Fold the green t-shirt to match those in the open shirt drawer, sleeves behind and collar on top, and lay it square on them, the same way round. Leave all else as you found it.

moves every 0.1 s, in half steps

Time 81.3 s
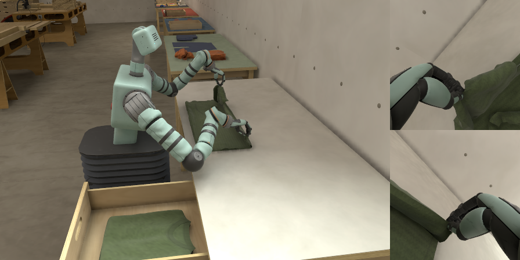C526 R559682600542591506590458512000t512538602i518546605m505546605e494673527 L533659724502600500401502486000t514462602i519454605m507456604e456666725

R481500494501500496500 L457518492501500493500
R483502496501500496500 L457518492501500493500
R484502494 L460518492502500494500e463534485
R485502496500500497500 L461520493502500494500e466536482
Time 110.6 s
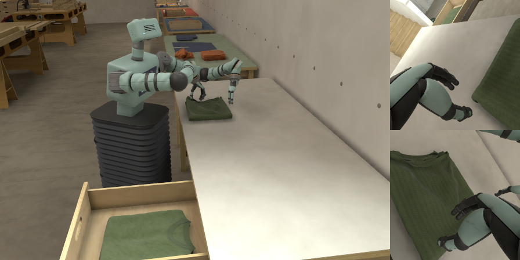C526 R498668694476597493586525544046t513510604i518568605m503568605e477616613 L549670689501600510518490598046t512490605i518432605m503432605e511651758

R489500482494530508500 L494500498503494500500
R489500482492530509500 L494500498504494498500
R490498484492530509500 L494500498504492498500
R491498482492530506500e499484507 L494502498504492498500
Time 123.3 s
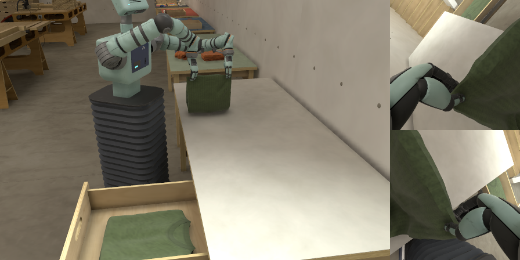C526 R491635690471590534529542414002t516534603i518549605m503548605e460554639 L543635697499599514486486598002t514467603i518452606m505452605e502608771

R497458497m501488494e495464503 L497458497e494456495
R497456497e493462505 L497454497e495454496
R497456497e495464503 L498456499e495456496
R496458499e496468505 L497460500e495458496
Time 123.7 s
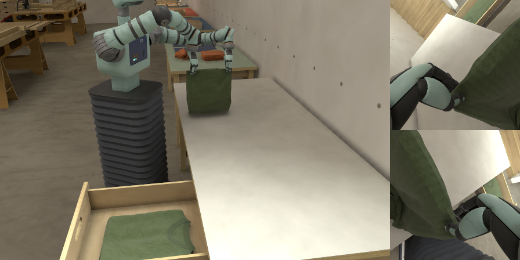C526 R491626690471590534529542414002t516534603i518549605m503548605e459545640 L543626696498599514486486598002t514467603i518452606m505452605e501598770

R497460500e496468505 L497460500e495458496
R498462499e497468503 L498460499e497458495
R497460497e497466503 L497460497e497458495
R497458497e497464503 L497458497e498456496
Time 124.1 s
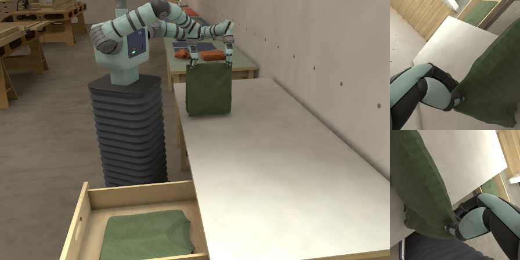C526 R492618690471590534529542414002t516534603i518549605m503548605e458537641 L543618696498599514486486598002t514467603i518452606m505452605e500588770

R497458497502500501500e497464503 L497458497e498456496
R496460499e499466504 L497458497e498458496
R496460499e500466503 L498458499e498458496
R497458497e500466503 L497458500e498458496
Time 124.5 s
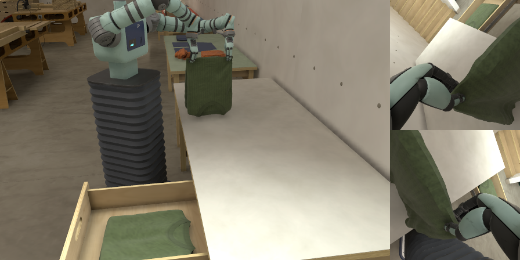C526 R491609690470589534528542414002t516534603i518549605m503548605e457528641 L543609696499599514486486598002t514467603i518452606m505452605e499578770

R497462497e500468503 L496462499e498460499
R497472497e502474504 L497470497e500466497
R497480497e503482503 L498480499500500500500e500474497
R497488500e503492503 L497488500
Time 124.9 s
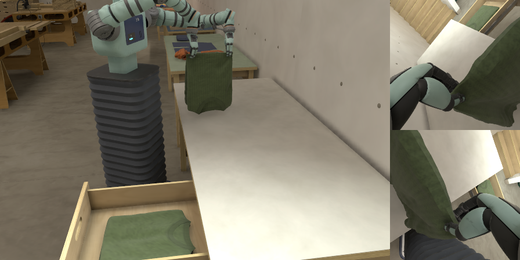C526 R492604690471589534528542414002t516534603i518549605m503548605e457522641 L543604696498599514486486598002t514467603i518452606m505452605e499570770

Re502502501
R497496497
hold
hold
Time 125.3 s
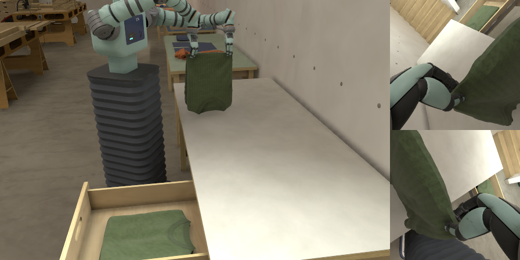C526 R492604690471589534528542414002t516534603i518549605m503548605e457522641 L543604697498599514486486598002t514467603i518452606m505452605e499570770

hold
hold
hold
hold
R496496499 L497496497
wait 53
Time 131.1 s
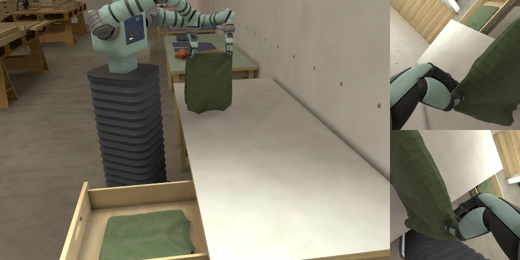C526 R492604690471589534528542414002t516534603i518549605m503548605e457521641 L543604696498599514486486598002t514467603i518452606m505452605e499570770

R499496486498496499500 L500496497500494500500
R502496473497494497500 L501494496499490502500
R504498467495492496500 L501494493499488502500
R503498466495490496500 L501496490498488499500
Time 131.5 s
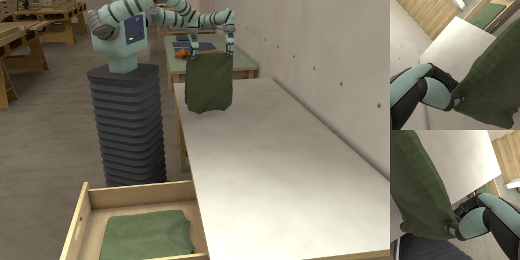C526 R493604684471591530534540415002t516534603i518549605m503548605e457521638 L544604695496599513479487597002t514467603i518452606m505452605e499570769

R505496463495488496500 L500496487498486499500
R507496461495488496500 L500496487498484499500
R509496458494488495500 L502496486498484499500t504466480
R509496455494486495500 L500496484497484497500
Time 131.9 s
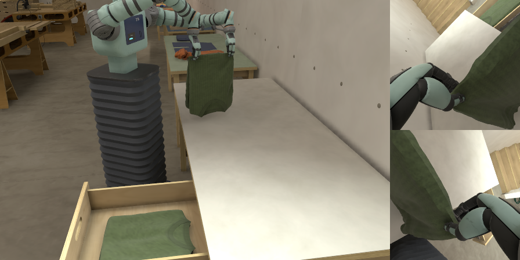C526 R495604675471593524543535417002t516534603i518550605m503548605e457519633 L545604692496599511467488594002t514466603i518451606m505452605e499570769

R510496454495486493500 L500496484497482497500
R512496452495486493500 L500496484498480499500
R513496451494486492500 L499496483498480499500i498526486
R513496451494484492500 L497496482497480497500
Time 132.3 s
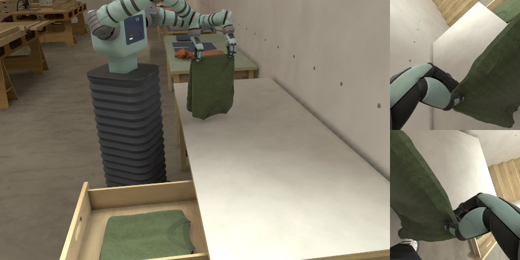C526 R499604665474595517554529421002t517534603i518550605m503548605e456519626 L546604689495600508454490588002t513466604i518451606m505451606e500569768

R514496449495484493500 L497496482497480497500
R517496449496484492500 L497496482498480499500
R517496449495482490500 L497494479498478499500
R517496449495484490500 L495494478497478497500
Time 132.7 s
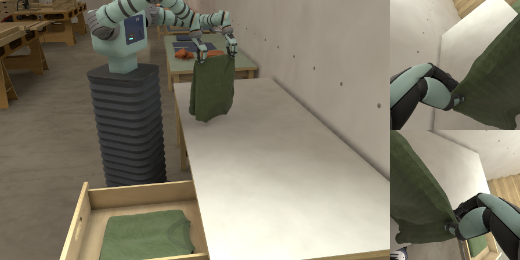C526 R503604655477597512564524427002t517534603i518550606m503548605e454519617 L546604685495600506441492581002t513466603i518451606m506451606e501569766

R518496447495484490500 L494496479497478497500
R517496449495482490500 L494496479497478497500
R519496450496482492500 L495496478497480497500
R520496452498484490500 L493496478498480499500
